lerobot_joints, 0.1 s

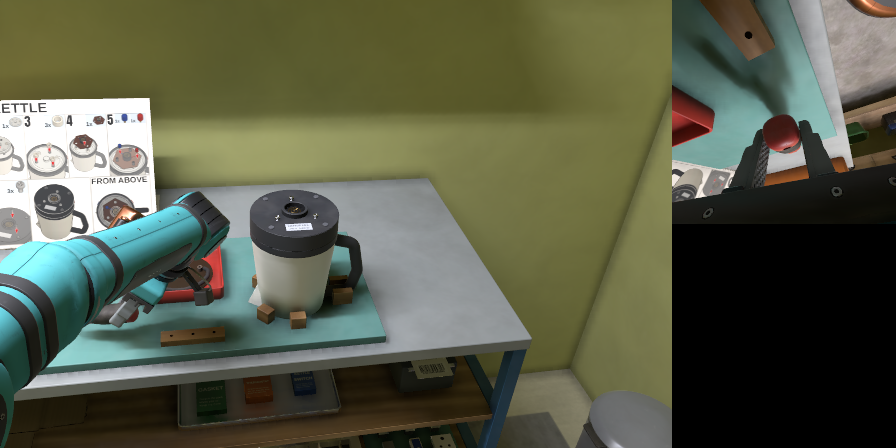R joints 47 -13 125 36 77 -110, 439 -213 82, 35 46 -81, -79 61 0, 32. Base. Camera -412 10 811, 67 -51 -54, -57 -82 7
{"j1.pos": 46.6, "j2.pos": -13.2, "j3.pos": 125.3, "j4.pos": 36.2, "j5.pos": 77.3, "j6.pos": -110.5, "grip.pos": 29, "forward.pos": 0.0, "left.pos": 0.0, "turn_left.pos": 0.0}

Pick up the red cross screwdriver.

{"j1.pos": 41.9, "j2.pos": -15.2, "j3.pos": 121.1, "j4.pos": 25.2, "j5.pos": 77.2, "j6.pos": -101.0, "grip.pos": 21, "forward.pos": 0.0, "left.pos": -0.1, "turn_left.pos": 0.0}
